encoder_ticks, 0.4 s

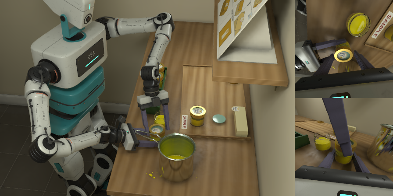R joints 63 49 -105 118 -31 -31 -81, 486 -27 21, 67 66 -34, 70 -71 0, 65. L joints 104 17 -109 101 85 -57 46, 485 -28 74, 27 -24 -93, 65 76 0, 84. Torso joints 369. Base. Camera 1087 -1220 1290, -38 69 -61, 88 47 -1
2765,2610,848,3391,1694,1697,1122,65,3230,2241,805,3194,3015,1398,2573,84,369,0,0,2048

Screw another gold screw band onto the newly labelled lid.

2765,2610,847,3392,1695,1696,1120,54,3210,2121,836,2965,3211,1215,2400,84,369,0,0,2048
